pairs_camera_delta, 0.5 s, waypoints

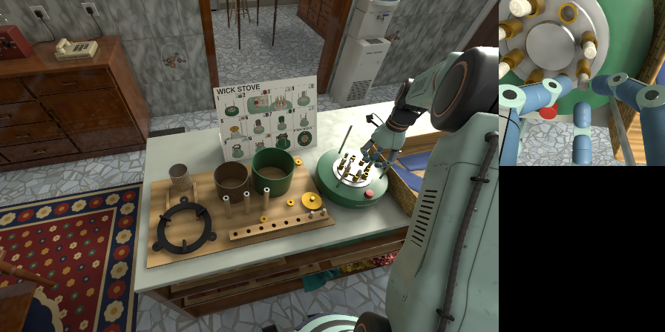R 431 -21 767, 0 65 76, 99 10 -8, 22, tips 0 -19 147, 17 9 146, -16 10 146. Base. Head -12 50. Camera 1534, 0 -64 -77

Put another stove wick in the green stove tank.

position x=-17 y=+13 z=-78 grip=+4 thumb thumb_x=+0 thumb_y=-2 thumb_z=+0 index index_x=+1 index_y=+1 index_z=+0 middle middle_x=-2 middle_y=+1 middle_z=+0 | base forward=+0 left=+0 turn_left=+0.0
